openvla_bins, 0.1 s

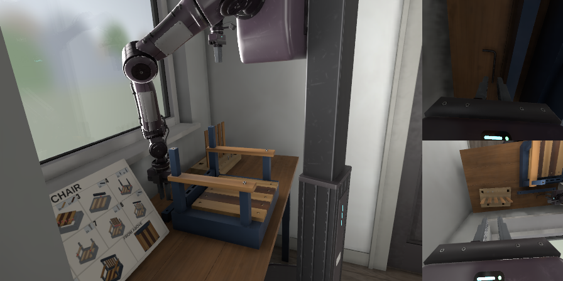R 38 -408 1257, 7 95 29, -43 29 -85, 22. L -186 227 1006, 7 96 29, 92 4 -38, 19. Base. Camera 546, -7 -96 -29

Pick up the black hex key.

128 128 128 128 128 128 50 128 129 128 128 128 128 45 128 128 128
